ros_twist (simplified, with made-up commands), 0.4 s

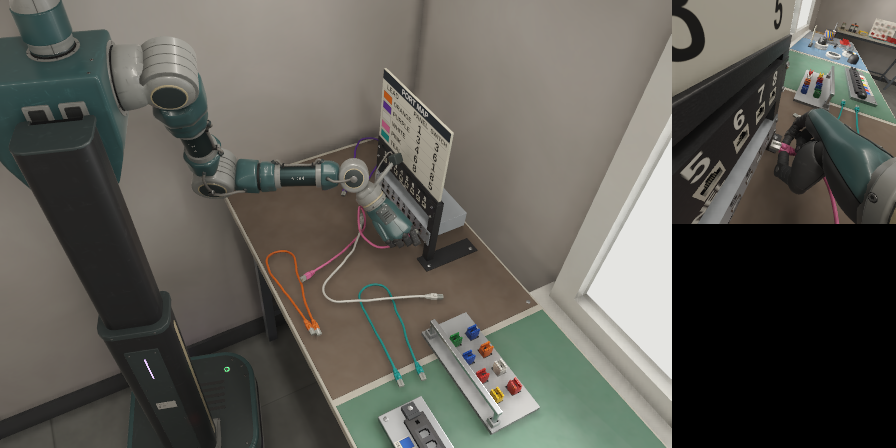R 30 -646 885, 9 -44 -89, -95 -30 5, 0, tips 17 36 106, 19 56 108, 7 45 62, -10 43 56, -22 42 51. Base. Camera -835 -306 1908, 67 -12 -73, -18 -98 0

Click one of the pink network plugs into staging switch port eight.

twist: {linear: {x: 0.003, y: -0.010, z: -0.002}, angular: {x: -0.03, y: 0.07, z: 0.02}}
gripper: {position: 0.000}
thumb: {thumb_x: 0.000, thumb_y: 0.000, thumb_z: 0.000}
index: {index_x: 0.000, index_y: 0.000, index_z: 0.000}
middle: {middle_x: 0.000, middle_y: 0.000, middle_z: 0.000}
ring: {ring_x: 0.000, ring_y: 0.000, ring_z: 0.000}
little: {little_x: 0.000, little_y: 0.000, little_z: 0.000}
cmd_vel: {linear: {x: 0.000, y: 0.000}, angular: {z: 0.000}}
